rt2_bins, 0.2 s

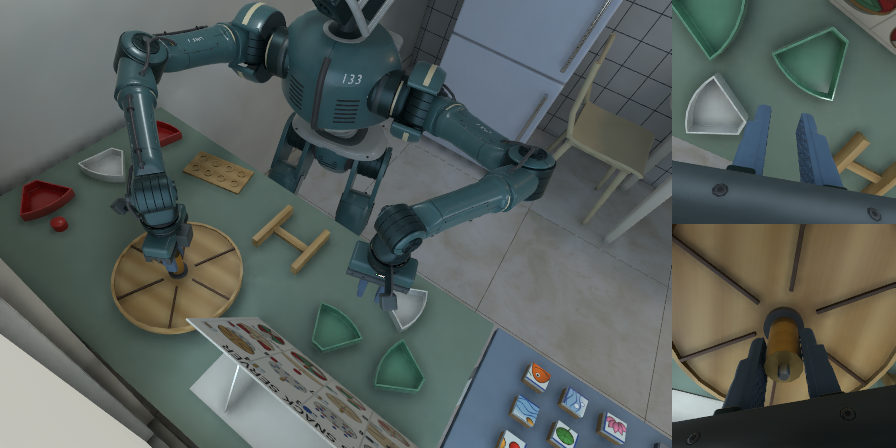R 571 -117 106, 0 -1 -100, -95 -32 0, 28. L 500 278 180, 1 -1 -100, 11 -99 1, 24. Base. Camera 896 265 870, -59 -12 -79, -38 91 14

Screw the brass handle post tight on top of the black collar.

0 128 128 128 128 128 128 152 128 128 128 128 128 128 200 128 128 128
